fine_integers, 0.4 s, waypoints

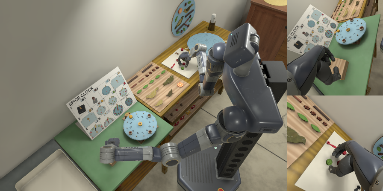R 237 -587 53, 0 1 -100, 84 -55 0, 33, tips 15 23 125, 23 71 125, 7 71 125, -10 40 66, -22 39 59. L 616 219 157, 0 0 -100, -14 99 0, 9, tips 17 -30 106, 18 -64 108, 7 -44 74, -10 -40 66, -21 -39 60. Base. Camera 353 739 1296, 11 -62 -77, -99 -9 -7
23652,-58654,5297,-27609,-14899,-54,3315,1521,2259,12457,2336,7081,12548,669,7067,12540,-974,3991,6589,-2153,3890,5925,61570,21860,15728,2279,-31332,-35,894,1731,-2994,10598,1773,-6418,10782,651,-4358,7386,-992,-4033,6633,-2107,-3870,5957,0,0,0

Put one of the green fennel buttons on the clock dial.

23713,-58746,2306,-27765,-14833,47,3310,1540,2265,12438,2334,7087,12546,666,7073,12537,-987,4016,6546,-2153,3935,5910,61561,21846,15731,2279,-31331,-38,920,1735,-3012,10596,1767,-6434,10781,650,-4354,7341,-996,-4038,6600,-2073,-3874,5958,1,6,-1
